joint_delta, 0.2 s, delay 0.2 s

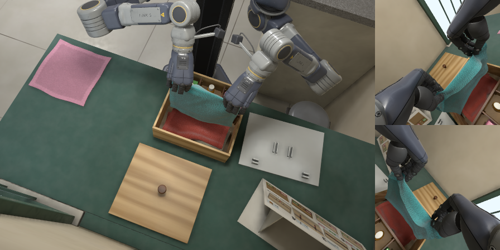R joints 12 103 -63 96 70 -99 62, 453 36 283, 3 0 -100, 95 30 2, 0, tips 17 34 124, 21 50 126, 4 47 125, -13 47 121, -27 49 109. L joints 52 89 -46 107 81 -99 27, 458 191 283, 2 0 -100, -92 38 -2, 0, tips 18 -37 123, 22 -54 127, 3 -48 126, -12 -47 122, -27 -49 109. Torso joints 501. Base. Camera 896 139 1130, -36 -6 -93, -32 94 7

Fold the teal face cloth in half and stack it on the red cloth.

R504487482537503502539501t503535483i497478489m501490494r500500500 L518470490540497498512500t502467483i497524488m502511494r500499500l500499500 B500500500
